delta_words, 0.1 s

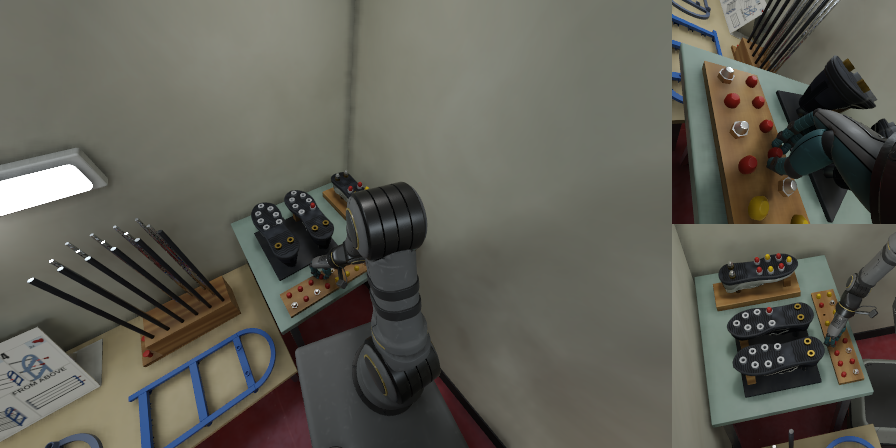R -49 679 372, 0 100 0, -93 0 38, 13, tips 13 25 105, 20 50 106, 5 51 105. Base. Camera 1489, 0 75 66, 100 0 0

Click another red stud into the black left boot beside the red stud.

R right 0 close 13t501510497i499497498m500496498
